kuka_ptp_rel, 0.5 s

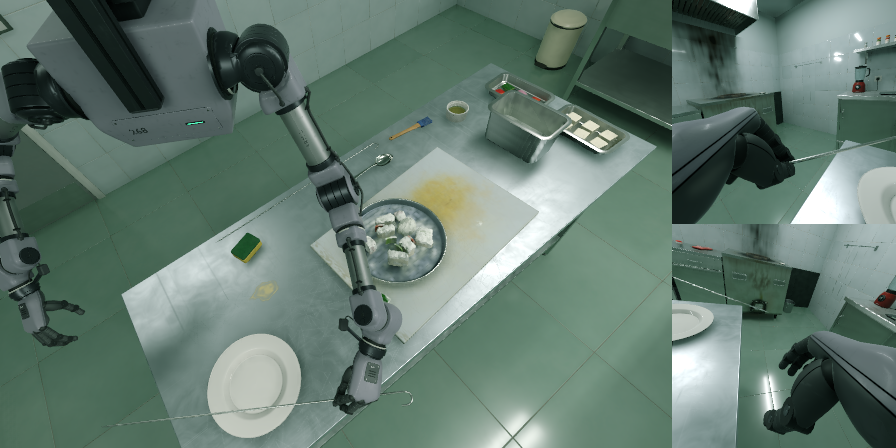R joints -39 61 105 75 -19 4, 319 -450 175, 0 37 -93, 100 0 0, 59, tips 15 10 124, 24 84 126, 5 84 125, -14 84 122, -36 84 110. L joints 11 18 71 78 -39 -33, 575 270 155, 28 -59 -76, -94 0 -34, 0, tips 15 -40 124, 21 -50 126, 5 -47 124, -12 -43 56, -28 -41 51. Torso joints 731. Base. Camera 682 354 1061, -55 -5 -83, 8 99 -11

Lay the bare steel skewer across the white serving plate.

R: PTP_REL {A1 0.12, A2 -0.14, A3 -0.01, A4 -0.08, A5 -0.13, A6 -0.01}
R: GRIP(59.3)
L: PTP_REL {A1 -8.72, A2 -3.31, A3 2.50, A4 5.80, A5 4.87, A6 -8.54}
SET_base({forward 0.1, left -0.3, turn_left -0.01})
